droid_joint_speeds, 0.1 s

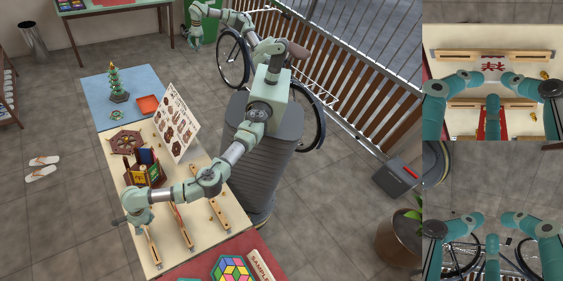R joints 119 53 -110 73 -117 122 -139, 531 -429 376, 0 0 -100, 44 -90 0, 24, tips 0 -20 147, 17 10 147, -17 10 147. L joints 81 76 -90 55 -117 98 -67, 409 692 163, 0 0 -100, 96 -27 0, 24, tips 0 20 146, 18 -10 146, -18 -10 146. Torso joints 392. Base. Camera 77 1048 1241, 13 -64 -76, -96 -27 7

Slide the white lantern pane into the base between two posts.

[0.00, 0.00, 0.00, 0.00, 0.00, 0.00, 0.00, 0.83, 0.000, 0.000, 0.000, 0.000, 0.000, 0.000, 0.000, 0.000, 0.000, -0.05, -0.05, 0.01, -0.08, 0.04, -0.05, -0.01, 0.83, 0.000, 0.000, 0.000, 0.000, 0.000, 0.000, 0.000, 0.000, 0.000, 0.000, 0.000, 0.000, 0.00]
